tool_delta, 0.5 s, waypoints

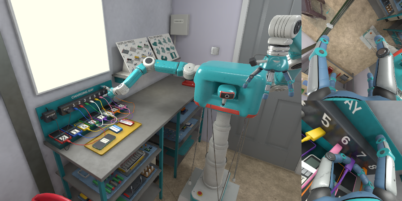R -377 581 1359, -77 42 47, 52 1 85, 10, tips 0 -12 112, 75 0 122, 0 12 111, -75 0 122. L 422 254 626, -1 100 0, -84 -1 55, 126, tips 0 73 123, 73 0 123, 0 -73 123, -73 0 123. Base. Camera 741, -1 42 91, 100 2 0

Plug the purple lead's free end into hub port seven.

R506502510500501500490t500525471i501500499m500466458r500500500 L500503500501500500500m500500500 B500500500
